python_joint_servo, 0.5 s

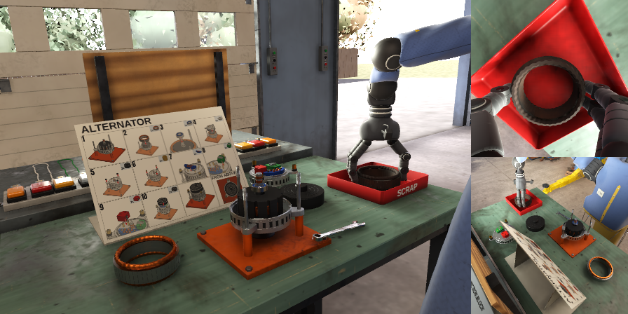R joints 144 50 -136 119 -74 27 95, 642 -362 859, 1 0 -100, 57 82 0, 119, tips 0 -74 177, 15 67 178, -15 68 178. Torso joints 399. Base. Camera -76 459 1207, 87 -42 -26, -45 -89 -6
arm.servo_j([2.513, 0.865, -2.366, 2.084, -1.288, 0.464, 1.655])
arm.gripper.move(0.119)
arm.move_thumb(0.000, -0.074, 0.177)
arm.move_index(0.015, 0.067, 0.178)
arm.move_middle(-0.015, 0.068, 0.178)
torso.move(0.399)
base.move(0.000, 0.000, 0.000)

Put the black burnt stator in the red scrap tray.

arm.servo_j([2.507, 0.868, -2.370, 2.084, -1.280, 0.459, 1.654])
arm.gripper.move(0.117)
arm.move_thumb(0.000, -0.075, 0.177)
arm.move_index(0.015, 0.068, 0.178)
arm.move_middle(-0.015, 0.069, 0.178)
torso.move(0.398)
